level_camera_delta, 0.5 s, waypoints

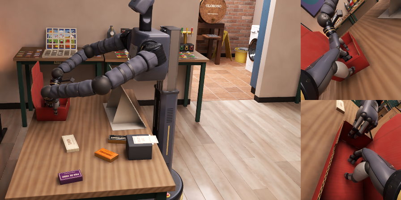R -546 773 1844, 0 100 0, -13 0 -99, 38, tips 15 18 125, 24 72 126, 6 70 125, -10 40 66, -21 39 60. L -499 738 1714, -3 98 19, 14 20 -97, 12, tips 17 -39 122, 24 -66 124, 6 -66 124, -10 -44 56, -22 -42 51. Base. Camera 790, 2 35 94, 100 -5 0

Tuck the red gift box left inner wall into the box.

R501517501500499499485t501515498i500500500m500501500r500500500l500500500 L497507505501500500488t500481492i499506498m500507497r500500500l500500500 B500500500
